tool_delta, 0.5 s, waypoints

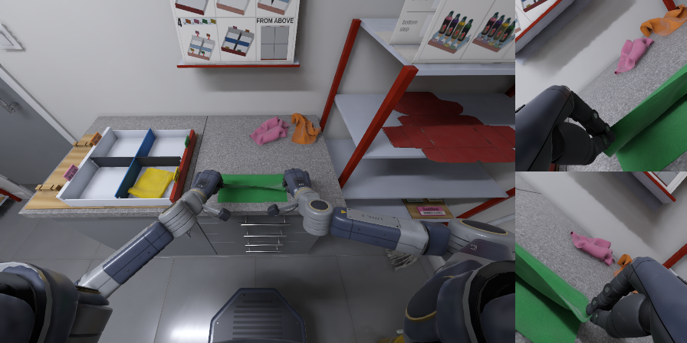R 105 567 382, -5 90 43, -13 -43 89, 0, tips 14 42 124, 23 45 124, 7 47 126, -10 43 56, -22 42 51. L -138 570 378, 9 90 43, -19 44 -88, 0, tips 15 -47 123, 23 -47 124, 6 -54 126, -10 -43 56, -22 -42 51. Base. Head 0 52. Camera 634, 0 79 61, 100 0 0

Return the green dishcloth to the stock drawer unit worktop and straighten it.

R500497503499500500500t503519492i497494497m498491495r500500500l500500500 L500504503500500500500t502486494i498506497m500509495r500500500l500500500 B500500500
